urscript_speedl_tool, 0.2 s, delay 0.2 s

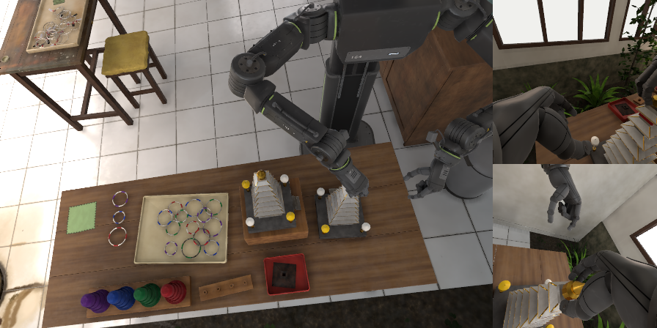R 187 946 339, -3 100 1, 79 3 -61, 31, tips 12 17 104, 20 61 105, 5 61 105, -8 33 54, -18 33 49. L 350 958 333, -64 77 -2, -2 0 100, 28, tips 12 -11 104, 12 -67 105, 5 -36 62, -8 -34 55, -18 -33 50. Base. Camera 2073, -12 90 41, 99 14 0

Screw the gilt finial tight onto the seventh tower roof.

speedl(in_tool([0.002, 0.004, -0.003, -0.01, 0.02, -1.38]), a=5) # right
rq_move(184) # right
set_thumb([-0.001, 0.025, 0.000]) # right
set_index([0.000, -0.020, 0.000]) # right
set_middle([0.000, -0.017, 0.000]) # right
set_ring([0.000, 0.005, 0.004]) # right
set_little([0.000, 0.000, 0.000]) # right
speedl(in_tool([0.000, 0.000, 0.000, 0.00, 0.00, 0.00]), a=5) # left
rq_move(165) # left
set_thumb([0.000, 0.000, 0.000]) # left
set_index([0.000, 0.000, 0.000]) # left
set_middle([0.000, 0.000, 0.000]) # left
set_ring([0.000, 0.000, 0.000]) # left
set_little([0.000, 0.000, 0.000]) # left
set_base([0.000, 0.000, 0.00])
